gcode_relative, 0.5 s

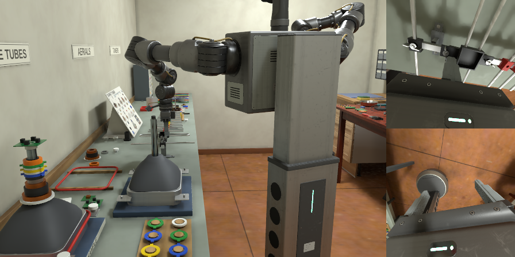R 397 -357 313, 0 -1 -100, 11 -99 1, 110. L 553 284 104, 0 0 -100, 94 -34 0, 0. Base. Camera -1027 755 516, 91 -35 -23, -36 -93 -2

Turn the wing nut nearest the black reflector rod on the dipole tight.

T2 G91 G1 X-23.3 Y18.7 Z-0.6 A0.0 B0.0 C0.0 S0.4
